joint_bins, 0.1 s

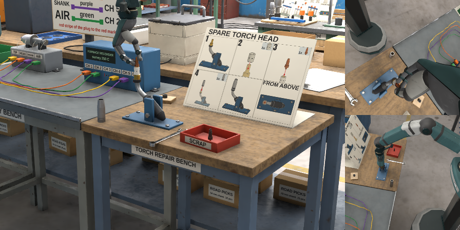R joints 19 61 73 46 -108, 607 -228 197, -2 -60 -80, 2 80 -60, 9, tips 14 32 124, 24 57 125, 6 54 125. Torso joints 835. Base. Camera -998 -1063 582, 87 38 -30, 40 -92 1

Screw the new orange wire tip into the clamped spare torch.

130 131 121 131 169 0 128 128 128 128 127 128 128 128 128 128 128 128 128
